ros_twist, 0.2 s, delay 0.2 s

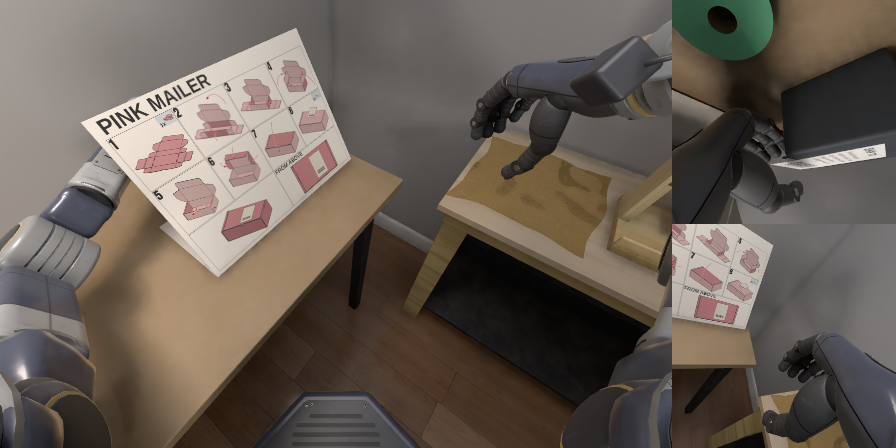R 402 -198 1058, 17 5 -98, 94 29 17, 50, tips 15 14 124, 21 79 125, 4 79 125, -12 80 122, -28 82 109. L 767 222 875, 80 -58 11, 12 33 94, 38, tips 15 -21 125, 21 -73 125, 4 -73 125, -13 -74 122, -28 -76 109. Base. Head 0 52. Camera 109 0 1283, 61 0 -79, 0 -100 0

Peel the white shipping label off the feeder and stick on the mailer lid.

right_twist: {linear: {x: 0.000, y: 0.000, z: 0.000}, angular: {x: 0.00, y: 0.00, z: 0.00}}
right_gripper: {position: 0.050}
right_thumb: {thumb_x: 0.000, thumb_y: 0.000, thumb_z: 0.000}
right_index: {index_x: 0.000, index_y: 0.000, index_z: 0.000}
right_middle: {middle_x: 0.000, middle_y: 0.000, middle_z: 0.000}
right_ring: {ring_x: 0.000, ring_y: 0.000, ring_z: 0.000}
right_little: {little_x: 0.000, little_y: 0.000, little_z: 0.000}
left_twist: {linear: {x: 0.004, y: 0.001, z: 0.000}, angular: {x: 0.00, y: 0.00, z: 0.00}}
left_gripper: {position: 0.028}
left_thumb: {thumb_x: 0.000, thumb_y: 0.000, thumb_z: 0.000}
left_index: {index_x: 0.000, index_y: 0.005, index_z: 0.000}
left_middle: {middle_x: 0.000, middle_y: 0.008, middle_z: 0.000}
left_ring: {ring_x: 0.000, ring_y: 0.010, ring_z: 0.000}
left_little: {little_x: 0.000, little_y: 0.005, little_z: 0.000}
cmd_vel: {linear: {x: 0.000, y: 0.000}, angular: {z: 0.00}}
head: {pan: 0.00, tilt: 0.00}
